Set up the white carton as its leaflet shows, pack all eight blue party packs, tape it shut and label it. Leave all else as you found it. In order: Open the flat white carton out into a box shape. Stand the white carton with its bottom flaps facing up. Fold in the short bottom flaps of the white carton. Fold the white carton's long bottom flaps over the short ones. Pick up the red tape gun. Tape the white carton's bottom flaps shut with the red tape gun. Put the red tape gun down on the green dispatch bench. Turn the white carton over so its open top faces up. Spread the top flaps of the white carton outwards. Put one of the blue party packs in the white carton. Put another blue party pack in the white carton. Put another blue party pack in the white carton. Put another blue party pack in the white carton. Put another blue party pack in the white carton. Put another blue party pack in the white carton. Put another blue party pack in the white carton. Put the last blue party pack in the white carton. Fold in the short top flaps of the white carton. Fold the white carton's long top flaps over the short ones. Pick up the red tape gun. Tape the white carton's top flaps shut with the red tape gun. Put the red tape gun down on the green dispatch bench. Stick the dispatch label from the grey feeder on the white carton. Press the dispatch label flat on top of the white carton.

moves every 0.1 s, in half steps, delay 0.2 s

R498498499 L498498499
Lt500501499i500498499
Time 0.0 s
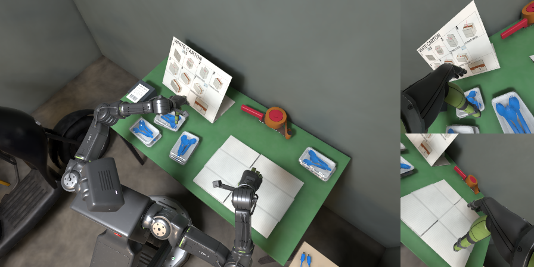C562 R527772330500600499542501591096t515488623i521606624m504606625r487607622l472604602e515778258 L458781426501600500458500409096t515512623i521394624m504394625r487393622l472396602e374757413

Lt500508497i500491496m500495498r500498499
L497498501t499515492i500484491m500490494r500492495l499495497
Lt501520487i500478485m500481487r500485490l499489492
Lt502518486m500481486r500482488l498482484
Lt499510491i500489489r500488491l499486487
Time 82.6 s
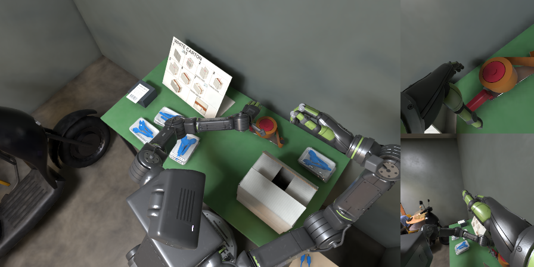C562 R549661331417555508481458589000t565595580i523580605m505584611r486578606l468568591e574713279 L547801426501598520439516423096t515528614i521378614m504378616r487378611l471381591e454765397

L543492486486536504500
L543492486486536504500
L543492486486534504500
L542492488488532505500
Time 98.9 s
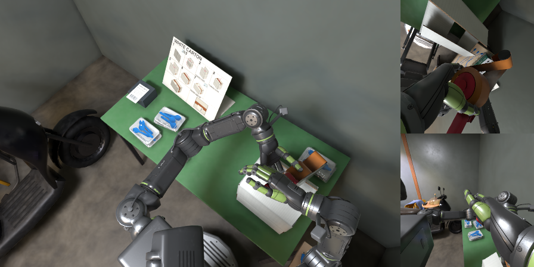C562 R522686299423564499463457582010t560600576i525625610m505625620r485610615l466586599e576737257 L558708319555498417508401507096t516508623i521386619m504391625r488395622l472397603e472728360

R497500498500500500500t501499501i499482512m500495504r500502498l499504496
Rt503489510i496431516m500455521r501476515l500492505
Rt495478520i495405483m500405503r505421513l505460515
Rt482469523i495423452m501401457r507398474l514425494
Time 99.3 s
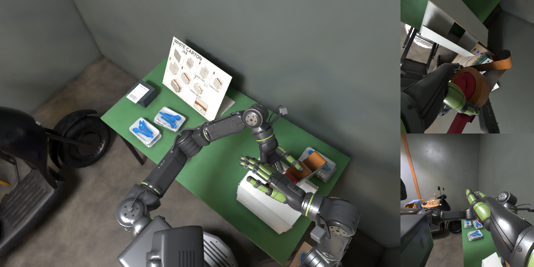C562 R522686299423564499463457582026t559602575i526637602m505649607r483641601l461617590e576737257 L558708319555498417508401507096t516508623i521386619m504391625r488395622l472397603e472728360

Rt477474517i498466450m501437438r506425445l516429462
Rt481483509r503471444l517462451
Rt490495501i500501491l506493466
Rt494497499m500501496r500501491l499501487
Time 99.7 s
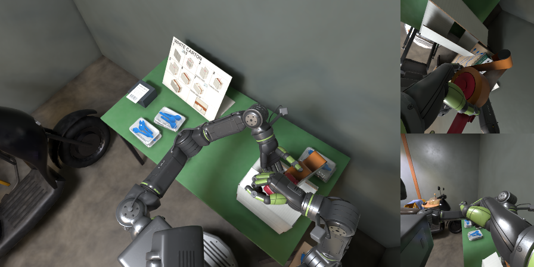C562 R522686299423564499463457582000t544574599i521541572m505540581r490539586l471544588e576738257 L557708319555498417508401507096t516508623i521386619m504391625r488395622l472397603e472728360

Rt496497500i500502494m500500497r500502494l500501490 Lt496481503i500519506m501516502r501503501l500499500
R498496499t497495501m500500496l499504489 Lt499493501i500506503m500505501r500501500
Rt498495502i500503494l499503487 L496498500t500501500i500499499m500499499r500499500
Rt498497501i500503494m500501496r499503493l499504487 Lt500502500i499497498m500497498r500497499l500498499
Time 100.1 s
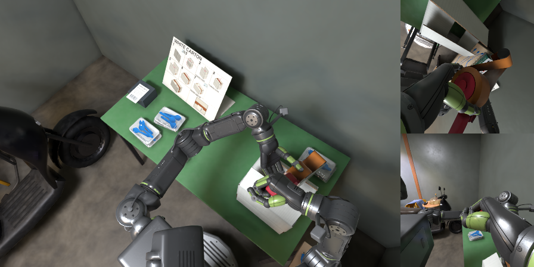C562 R522686299423564498462457582000t535567600i520540567m505540567r490536564l477536562e576738258 L558708319556499417509401507096t517509623i521386619m504391626r487396622l472397603e472728360

Rt499498501i500503494l500504487 Lt499504499i499497497m500496497r500495498l500496497
Rm500501496l500505487 Lt498513494i500487489m500486489r501486492l500487490
Rt498499501r500503493l500505486 Lt498521487i500487489m500485488r501488492
Ri501503494m501502495r500503492l500505486 Lt498515490i501490491m500491491
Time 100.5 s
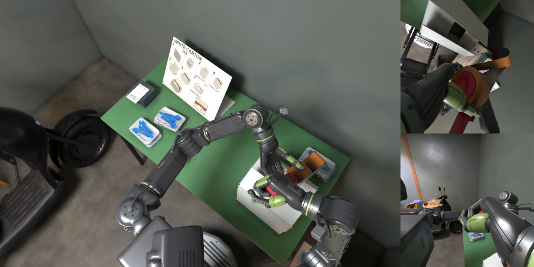C562 R522686299423563498462457582000t536562602i520541566m505540566r490537563l476536561e576738258 L557707319555499417509401507096t519513623i520382616m504387623r487392621l472395602e472728360

R497496498 Lt498506495i501498499m500500499r500494496
Rt498500501r500504491l501505486 Lt498498500i501504504l499496496
Rt498501501i501503494 Li500508507l499497497
Ri501504493r500504491 Li500508507m500501501
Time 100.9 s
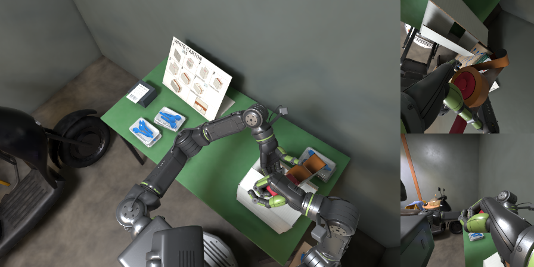C562 R522686299422563498463457582000t536561602i520541565m506540565r490537563l477535560e576738257 L557707319555498417508401507096t516531612i521370606m504375613r488380613l472385594e472728360

Rt499502500r500504490l500505485
Rt499503500m500502495r500505490
Rt499504499
Rt499504498r499505489
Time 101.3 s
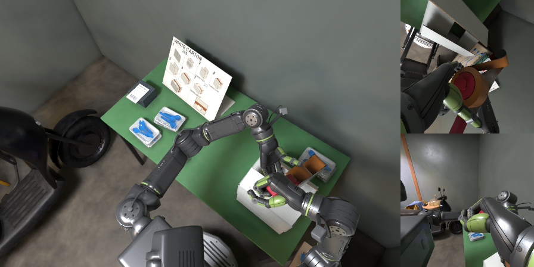C562 R522686299422562498464457582000t537561603i521542565m506540565r490537562l478536560e576738257 L557708319555498417508401507096t515528613i521378614m504378615r488377612l472384593e472728360

Rt499505497l500505485
Rt499506497i500504493l500505484
hold
Rt498506497
Ri501504493
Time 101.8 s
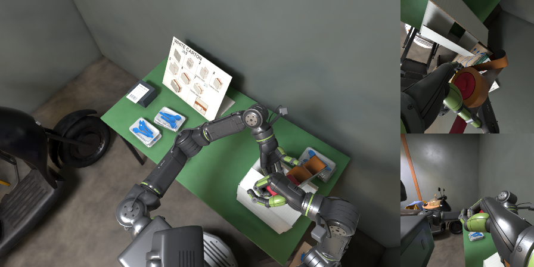C562 R522686299422562498464457582000t538563602i521542564m506540564r490537562l478535560e576738257 L557708319555498417508401507096t515528613i521379614m504378615r488377612l472384593e472728360

Rr500505489
Rt498506496
Ri500505493m499502495r499505488
hold
hold
hold
Rt497506496m500502495
hold
hold
Ri501505493
Rm501502495
Rr500505488
Rt497506498r500506488
hold
hold
Rr499505488
Rl499505485
Rt497506496m500502495
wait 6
Rt497506496
Rr500505487
Rm499502495
hold
Rt498505497
hold
Rm500502495
hold
hold
Rr499505487 L495498501
Rm501502495 L484498519
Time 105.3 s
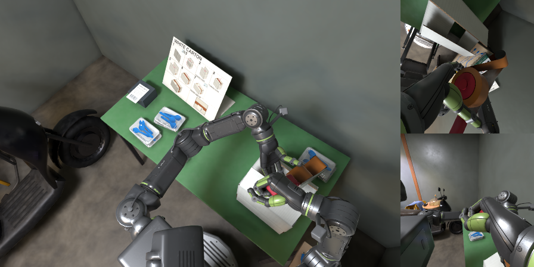C562 R522686299422562498463457582000t537566601i521542564m505541564r490536561l477535560e576738257 L557708319555498417508401507096t515528613i521379614m504378615r488377612l472384593e472728360

L471498538
Ri501505493 L458498556
Rt498504498 L453498565
Rr499505488 L458500556
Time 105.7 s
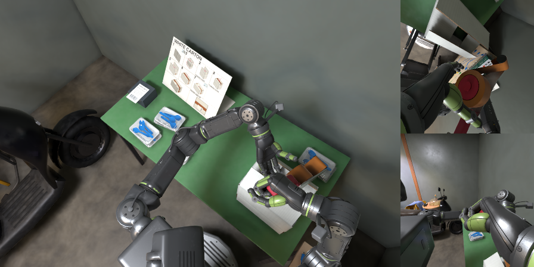C562 R522686299422562498464457582000t537566601i521542564m506541564r490536561l477535560e576738257 L554708324555499417508401507096t515528613i521379614m504378615r488377612l472384593e470728361

L469498542
L483498520
L494498503
hold
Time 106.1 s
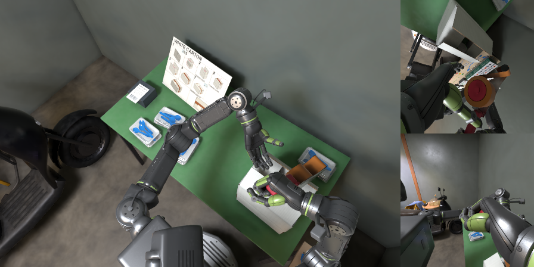C562 R522686299422563498463457582000t537565601i521542564m506541564r490536561l477535560e576738257 L546708336556498417508401507096t515528613i521379614m504378615r488377612l472384593e463729365

hold
Rm500502495
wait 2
R499496497
hold
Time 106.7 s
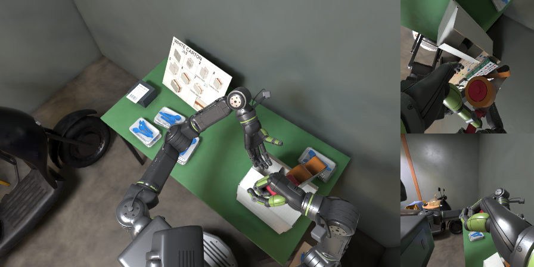C562 R522686299422562498463457582000t537565601i521542564m506541564r490536561l477535560e576738257 L546708336555498417508401507096t515528613i521379614m504378615r488377612l472384593e462729365

Rr500505488
Rt497505497
R498496499m499502495
R506492501503504499500 L497496498503502495500
R518484506502512508500 L495496497506504485500
R536472510501520519500 L491494495510508476500
R552462514500528528500 L488494493514512464500
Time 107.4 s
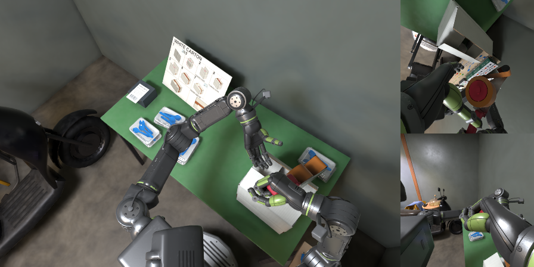C562 R523685299421562499465456583000t536565601i521542564m505540564r490536561l477535560e576738257 L546708336555498416507400507096t515528613i521379614m504378615r488377612l472384593e462729365

R561456519500536535500m500502495 L489492491517514455500
R564452521500540539500t498505498 L489490491518516450500
R564450521501540542500 L486490492519516448500
R564450521501540542500m501502495 L483490493519516448500
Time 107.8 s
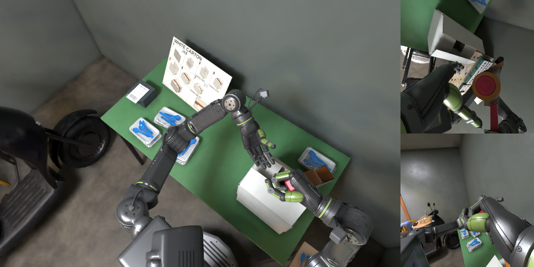C562 R535677304410539519498452588000t536565601i521542564m505540564r490536561l477535560e579743250 L544706334546493411477403496096t515528613i521379614m504378615r488377612l472384593e459736366

R563452523501540542500 L484490491519516448500
R561450522501540542500 L487490490519516448500
R560450521498538543500 L487488490519516448500
R559450523498538543500r499505488e506488494 L486488492519516448500
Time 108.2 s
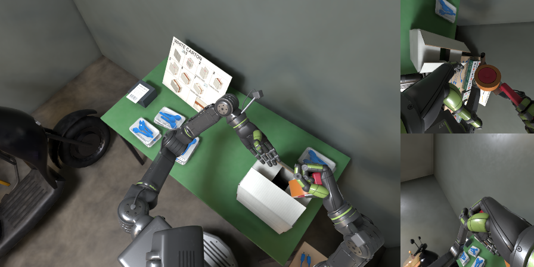C562 R548667310410513543534458584000t537565602i521542564m506541564r490536561l477535560e580744246 L541705333533491406446417489096t515528613i521379614m504378615r488377612l472384593e457741365

R556452523499538541500l500505485e503484506 L486488492518516450500
R548454521500536539500i501505492 L486490492517514455500
R540462519499530534500 L488492493515512462500
R528468512499522525500 L491492495510510471500
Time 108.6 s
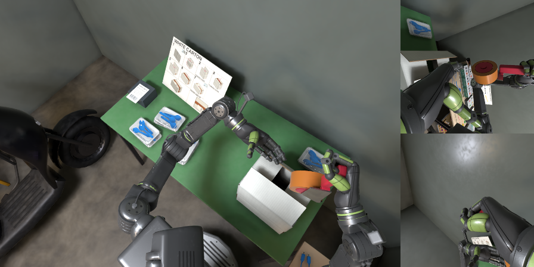C562 R562656316427486567568476569000t537565602i521542564m506541564r490536561l477535560e581742244 L538703331519495402418445487096t515528613i521379614m504378615r488377612l472384593e457748363

R517480507498514515500 L493494496506506482500
Rt497506496
hold
Ri500505492
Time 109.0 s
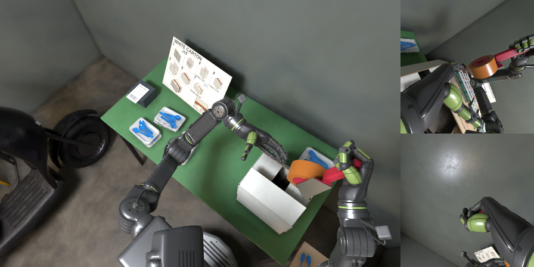C562 R571649320444473578582492556000t537565602i521542564m506541564r490536561l477535560e581738247 L536702330511500401407466489096t515528613i521379614m504378615r488377612l472384593e458751361

hold
Rm500502496
hold
R494498499499500502500
hold
R496496500
Rl499505485
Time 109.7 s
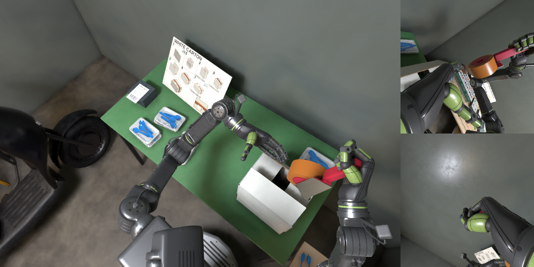C562 R570649320444473579582492556000t536565601i520542564m506541564r490536561l477535560e581738247 L536702330511500401407466489096t515528613i521379614m504378615r488377612l472384593e458751361

hold
Ri501505492 Lt501500500
Lt516489505i501496498m500498500
Rm499501495 Lt547462505i502490493m500493500r499496498
Lt563431491i504486491m500479494r498491496l496498498
Lt550408470i505483486m500473489r496483490l492496496
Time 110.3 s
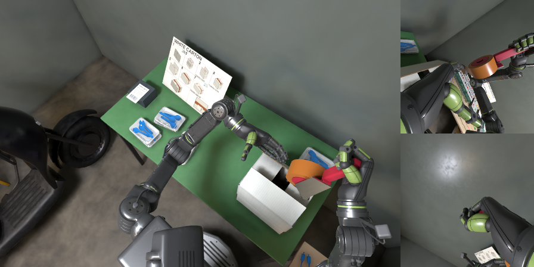C562 R570649320444473579583492556000t536565601i520542564m506541564r490536561l477535559e581738247 L536702330511500401407466489096t518526615i521378614m504377615r488377612l472383593e458751361

Rt498506497 Lt507405458i504487488m501480490r496483488l490495494
Lt478430465i502494493l492496495
Rm501501495r500506488l500505485 Lt473463482i500497497m500497497r498494495l495497496
Lt483487496i500499499m500498497r499498499
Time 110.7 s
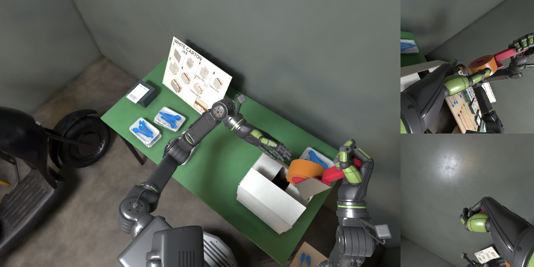C562 R570649320444473579583492556000t536565601i520542564m505540564r490536561l477535559e581738247 L536702330511500401407466489065t586434591i526359600m504350605r484361603l465381591e458751361

L494498499503500499500t492496500r499499499
Ri501504492 L481496501510498499500l499497497
L464494502523496497500t497499500
L444492504537492496500l500498497
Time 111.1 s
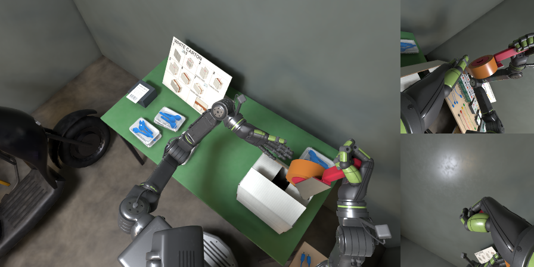C562 R570649320444473579583492556000t536565602i521542564m505540564r490537561l477535559e581738247 L536702330511501401407466489030t558397574i527357597m504347602r482355598l461380589e458751361

R496496500500502500500m500502496 L434496506547490495500l500498497
R499490506502510501500 L442506503554490495500l500499499
R503484515501516503500 L463524499558490497500
R507478523501522505500 L495546493559490495500
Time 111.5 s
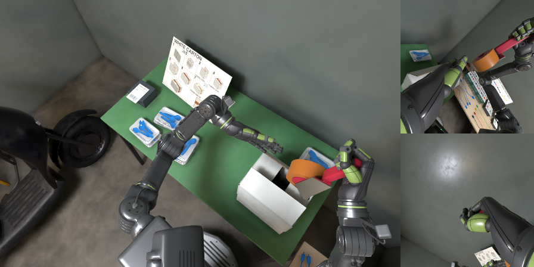C562 R570649320445473579583492555000t536565602i521542564m506540564r490537561l477535559e581738247 L527702331517525405407472476029t555396574i527357597m504347602r482355597l460378586e450746366

R511476525500524507500 L521564487559490495500l500500499
R510476522500522507500 L537572484559490495500
R507480516501518505500 L541574482559488495500
R500488507501512503500 L540578479559488495500
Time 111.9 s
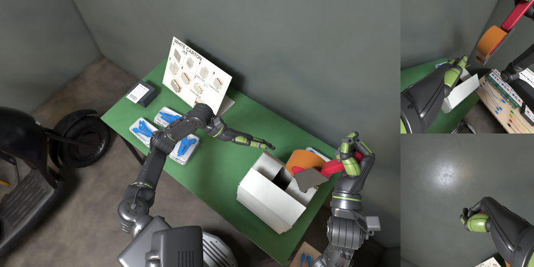C562 R573646325458471586590495543000t536565602i521542564m505540564r490537561l477535559e580734252 L525713331525561425409489460029t555396574i527357597m504347602r482355597l460377585e445743368

L540580479559488495500l499498498
R498494496 L543580479560490493500
L544580480560490493500
Rt498507496i501505493 L543582481560488496500l500499498
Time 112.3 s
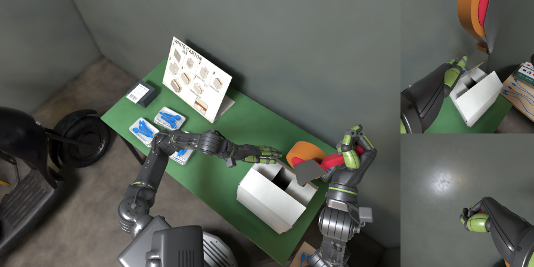C562 R574644327466469589594496534000t536565602i521542564m505540564r490537561l477535559e578732255 L534731329533586460413512453029t555396574i527357597m504347602r482355597l461378587e448744367

L541580482559488495500
Rr499505489 L540574486550490494500l500501500
L538566494537494496500
L522560494520496498500
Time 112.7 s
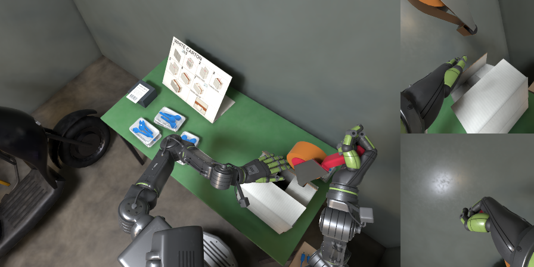C562 R575643327467469589594497534000t536565602i521542564m505540564r490537561l477535559e578732255 L544749327538593503417535456029t555396574i527357597m504347602r482355597l460377584e456748363

Rm500502495 L503556490
L492560486e483532490
L488566484m500501501e480532491
L483570481500500500500m500501502e477538489
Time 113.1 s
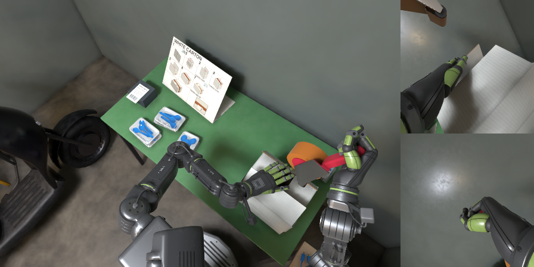C562 R575644327466470589594497534000t536565602i521542564m505541564r490536561l477535559e578732255 L550764325539590520420544460030t555396574i527357597m504346601r482355596l460378585e459756358

L480568483l500499499e477536489
L482562487l500501501
L486562492m500504505l500501501
L490556497i501504505m499504505r500502503l500501501
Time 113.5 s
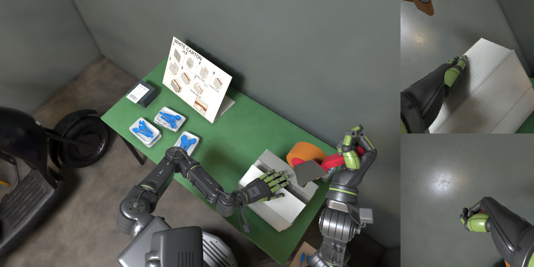C562 R574643327466469589594496534000t536565602i521542564m505541564r490536561l477535559e578732255 L547776322542588521421547461033t555396574i526353592m505344598r482353594l460376583e454763356

L493548500m499505506l500502504
Ri500505492 L496530502i501505506r500503504
Rm500501495 Lt500500501m499506507r500504506l499501502
Li500504504r500505506l499500499
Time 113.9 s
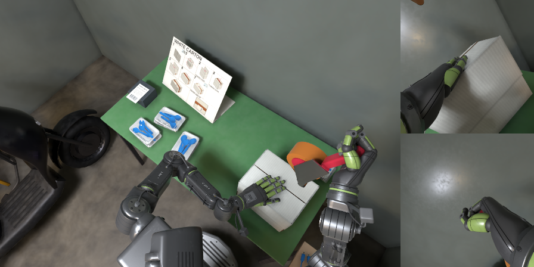C562 R574644327466470589594497534000t536565602i521542564m505541564r490536561l477535559e578732255 L546784321542588521421547461031t555396574i527355595m505344599r482353594l461377585e452766354

Lt501501502m499506507r500504505
Lm500506507r500502503
Lt501502502r500502503l499499498
Ri501504492e504496493 Lt502502502r500502502
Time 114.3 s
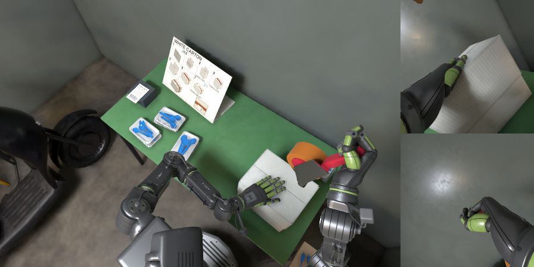C562 R574643327466469589594496534000t536565602i520542564m505540564r490536561l477535559e578732255 L546784320542588521421547461029t556395573i527356596m504346602r482355598l460378587e452767354

Re514488476 Lt500501502i501504504
R496498500e523480456 L496516502m499504504r501503503l499498497
Re526472448 Li500504504r500502501
R498496499499498502500e523470449 Lt501501502i500504504l499498496
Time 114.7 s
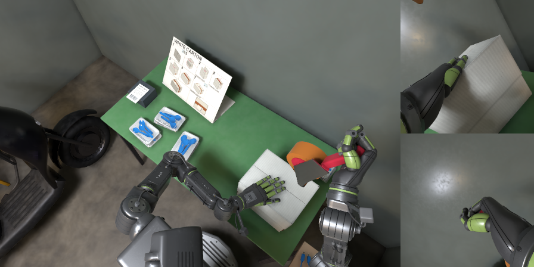C562 R574643327466469589594496534000t536565602i521542564m505540564r490536561l477535559e580731253 L546784321542588521421547461029t556396574i527357597m505347603r482356599l460378587e452766354

Re514482469 Ll500498496
R497498501 L495516504i500504504r501501500l500498496
Lt501501501m499503503r501501500l501501500
Lt500501501r500501499
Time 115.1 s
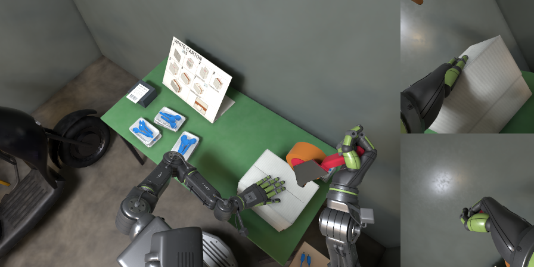C562 R574643327466469589594497535000t536565602i521542564m505540564r490536561l477535559e584726244 L546784320543588521421547461029t557397574i527358598m504347603r482356599l460378587e452766354

Rm501502496 Lt499501501i500503504r500501499l500499498
Rt498506496 Lm499502502r500500498l499498496
R490500513 L501518503t499501501i499503504r500499496
R477504531498500499500e493494519 L505518503t502501501i499502503r499498495l499498496
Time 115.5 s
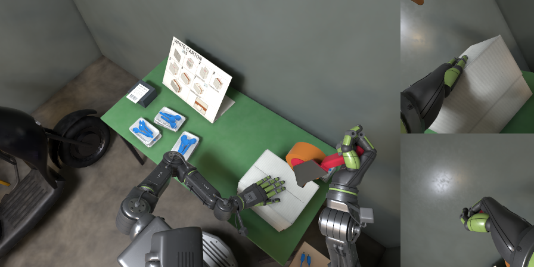C562 R574644327466469589594497535000t536565602i521542564m506541564r490536561l477535559e584726243 L546784321543588521421547461029t555396574i527357598m505347603r483356599l461379588e451767354

R461512558498500496500r500506488 L510518503t504502502r499498495l499498496
R447518578498500496500 L514518504498500508500i500501502l500498496
R438528594495500497500 L511518504t501501502i500505505r500500501l500498496
R434528598495502497500m500502495e458500575 Li500502502r500500502l500499496
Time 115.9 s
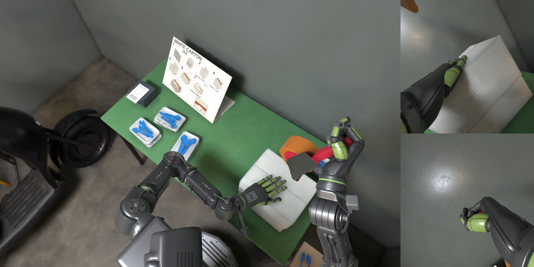C562 R568646336465471589594495535000t536565602i521542564m506541564r490537561l477535559e583725248 L548785321543588520421547461029t555396574i526356597m503347602r482354594l460378586e452766354

R428530592496502495500e458500568 Li500506506
R421536584496500495500e452504567 Lt502502501i501501501m502503504r500501502l500499498
R414544575495500497500m500501495e449512563 Ll500500501
R409546565496500495500e448514558 Ll500500501
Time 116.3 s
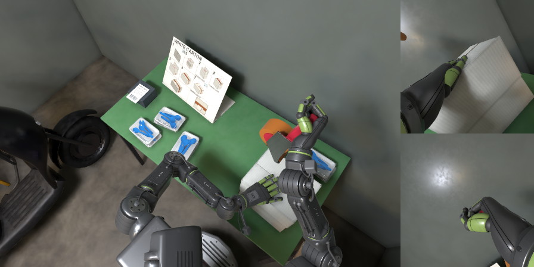C562 R552655359465476591594493534000t536565602i521542564m506541564r490537561l477535559e571727267 L549785321543588520421548461029t555396574i526357598m503346601r482354596l460377583e453766354

R409558560496500495500e446522552 Lt502501501i501501500m502504504l500501502
R412558555495500497500e451514543 L499516497498500511500t504502502i501501500m502503504r500501502
R427576541495500497500e467524525 Lt503502502i500501500m502504504r500502502
R451596520495500497500i501505493m500502496e481550505 Li501501500
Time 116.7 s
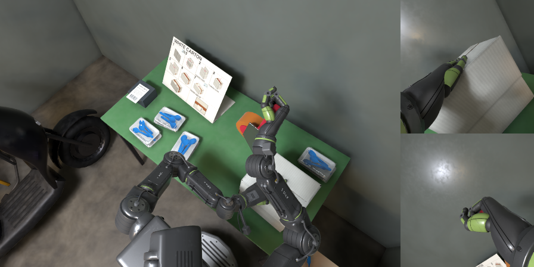C562 R534665372464479591593491534000t536565602i521542564m506540564r490537561l477535559e563730276 L549785322543588520421548461029t555396574i527357598m504346602r482354596l460377584e453766354

R475610504495500497500e494568487 Li501502499r500500499
R488610493496500495500r499505488e501572475 Li501501499r500501501
R498602487e502570469 Li501501499
R505588487498498499500e503562467 L500516500i501500498m503503504
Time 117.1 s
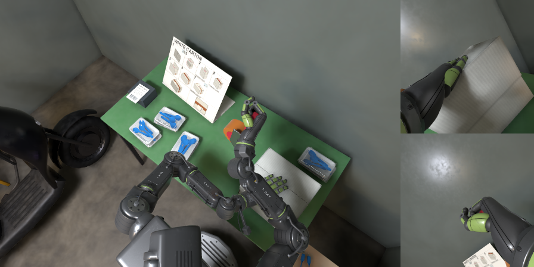C562 R524686376465483592593489534000t536565602i521542564m505541564r490537561l477535560e558740278 L549785321543588520421547460030t556396574i527356597m504347602r482355596l460377585e453766354

R510570487497498501500 Li500498497
R509554489l499505485 Lt501502502i500498497m503504504
R513532486 Li500499501m503503503
R516512484t498505497 Li500500501
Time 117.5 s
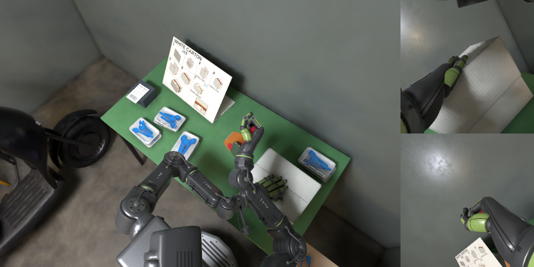C562 R525705374464484592593489535000t536565602i521542564m505541564r490536561l477535559e558754271 L549785321543588519421547460030t556396574i527356594m504346601r482355597l460377585e453766354

R517500482498500499500 Lt501502502i499501503m502504504r500502502
R513498486496500495500 Lt500501503i499502503
R508500493492500493500m499501495e517482494 Lr499502503
R505500496492500493500l500505485e518478497 Lm502504505
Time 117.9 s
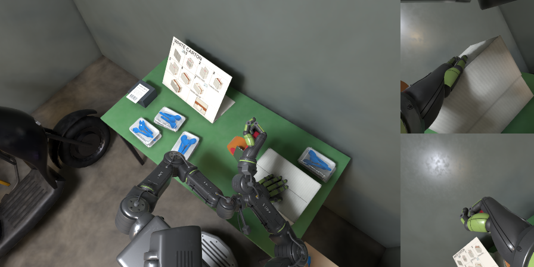C562 R528708371464485592593488535000t536565602i521542564m505541564r490536561l477535559e560758267 L549785322543588519421547460030t555396574i527355595m505346601r483355597l460377585e453766354

R505500496492500493500i501504492 Lt501502502m502505505
R506500494492500493500m500501495 Lm502505505r499501502
R506500494 Li500501502r499501501
R506500494492500490500 Lt500502503m501505506r499502502
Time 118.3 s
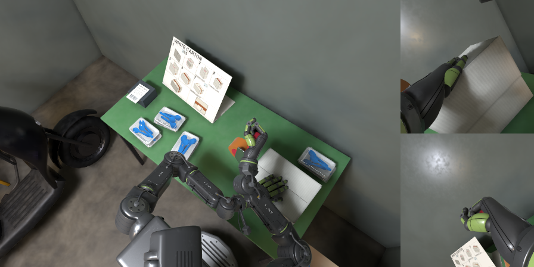C562 R528709371463487592593487535000t537565602i521542564m505540564r490536561l478535560e562756266 L549785321543588519421547461030t556396574i527356596m505347601r483354597l460377585e453766354

Lt502502503i500502502
R505498496492500493500 Lt502502503i500503503m500505506r499503503
Lt500501502m500504505r499502502
Rm501502496 Lt499501503i500501501r499501500
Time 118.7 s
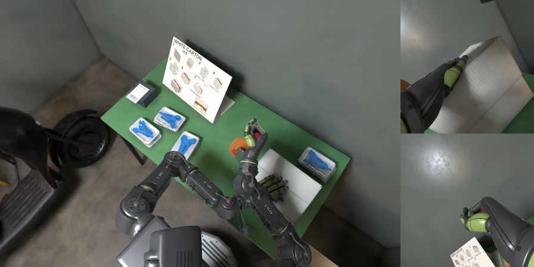C562 R528709371463487592593487535000t537565602i521542564m505540564r490536561l478535560e562756266 L549784321543588520421547461030t557397574i527356597m505347602r483355598l460377585e453766354

R508498493
R512498488494500494500t497505497i500505493 Lm500503503r499500499
R514498487 Lr499500499
R512500491492500490500 Lr499500499
